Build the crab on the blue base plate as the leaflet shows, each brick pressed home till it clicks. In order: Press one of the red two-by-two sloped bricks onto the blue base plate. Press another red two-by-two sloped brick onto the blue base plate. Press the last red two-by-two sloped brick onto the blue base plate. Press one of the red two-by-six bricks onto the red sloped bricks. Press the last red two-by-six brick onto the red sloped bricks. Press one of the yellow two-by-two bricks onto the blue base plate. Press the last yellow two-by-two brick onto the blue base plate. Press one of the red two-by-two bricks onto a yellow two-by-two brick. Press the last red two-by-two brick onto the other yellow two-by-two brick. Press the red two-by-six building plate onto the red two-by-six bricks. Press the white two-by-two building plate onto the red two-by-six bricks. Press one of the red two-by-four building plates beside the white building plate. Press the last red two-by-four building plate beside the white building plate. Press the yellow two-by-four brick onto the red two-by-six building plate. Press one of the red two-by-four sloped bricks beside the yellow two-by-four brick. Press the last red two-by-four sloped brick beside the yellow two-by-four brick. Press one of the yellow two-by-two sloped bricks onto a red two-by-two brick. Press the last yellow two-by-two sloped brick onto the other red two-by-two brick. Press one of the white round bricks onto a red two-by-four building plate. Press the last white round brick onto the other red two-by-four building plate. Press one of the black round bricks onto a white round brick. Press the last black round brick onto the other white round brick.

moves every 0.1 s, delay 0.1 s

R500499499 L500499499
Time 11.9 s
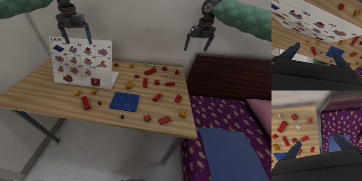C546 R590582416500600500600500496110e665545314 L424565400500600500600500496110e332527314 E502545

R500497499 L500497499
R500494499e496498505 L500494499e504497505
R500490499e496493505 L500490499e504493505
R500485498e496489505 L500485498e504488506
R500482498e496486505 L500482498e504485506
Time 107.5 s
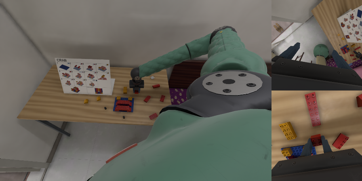C555 R499697383500600500600500500030e610580386 L330562311500600500578500563110e317524186 E461554

R475498474500504500500e473513510
R485500483499502501500
R493500492
R498499496500501500500
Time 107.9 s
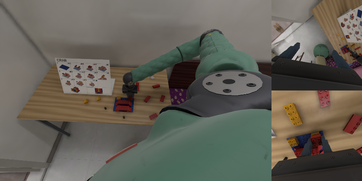C555 R489696372500600500600500494030e601585389 L330562311500600500578500563110e318524186 E461554

hold
hold
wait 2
R501499500
R501500501
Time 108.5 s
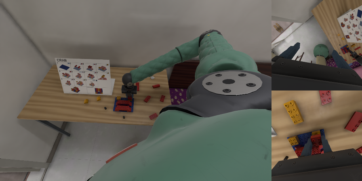C555 R488696372500600500600500493030e600586389 L330562311500600500578500563110e317524186 E461554

hold
hold
hold
R500503499
R500507500500499500500
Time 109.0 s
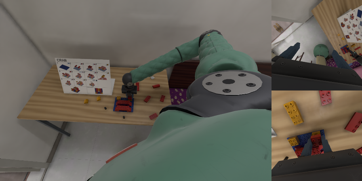C555 R488697372500600500600500493030e600586389 L330562311500600500578500563110e317524186 E461554

R500506499
hold
R502499498
hold
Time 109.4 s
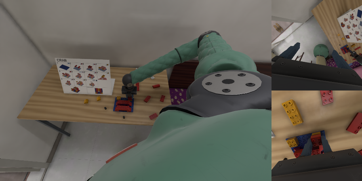C555 R488699372500600500600500494030e599587389 L330562311500600500578500563110e317524186 E461554

R502499499
R501500500
R500501500
R500503499
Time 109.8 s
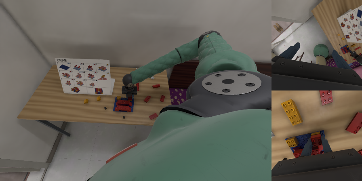C555 R488699372500600500600500494030e600587389 L330562311500600500578500563110e317524186 E461554

R500505499
R500507499
R500507499
hold
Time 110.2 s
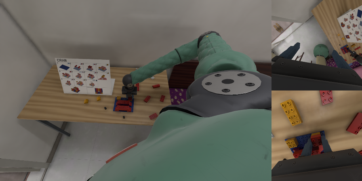C555 R488700372500600500600500494030e599587390 L330562311500600500578500563110e317524186 E461554

R500502499
R500499499
hold
hold
hold
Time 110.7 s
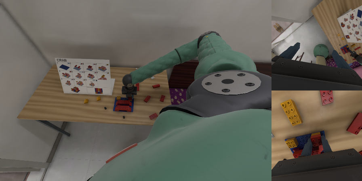C555 R488700372500600500600500494030e599587389 L330562311500600500578500563110e317524186 E461554

R501499498500500500510
hold
hold
hold
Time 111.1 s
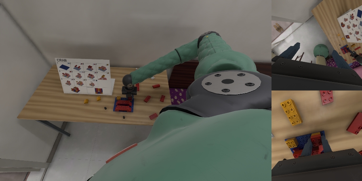C555 R488700372500600500600500494030e599587389 L330562311500600500578500563110e317524186 E461554

hold
hold
hold
hold
R500497500
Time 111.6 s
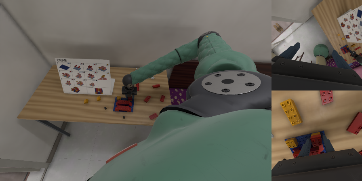C555 R488700372500600500600500494040e599587389 L330562311500600500578500563110e317524186 E461554

R500489500
R501479500
R504468504500499500500
R508462511500498500500e512480500
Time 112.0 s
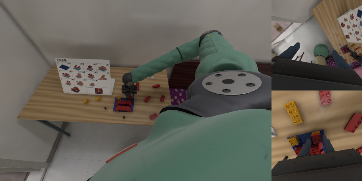C555 R489695372500600500600499494040e601586389 L330562311500600500578500563110e318524186 E461554

R517471525500496500500e517477498
R525487537500494500500e519481495
R529498543500493500500e519486493
R529502545500493500500e517489493
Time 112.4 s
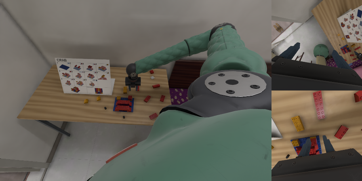C555 R496685384500600500600500501040e609576387 L330562311500600500578500563110e317524186 E461554

R530504544500494500500e513491494
R530505544500494500500
R529505543501493500500
R529506544501493500500
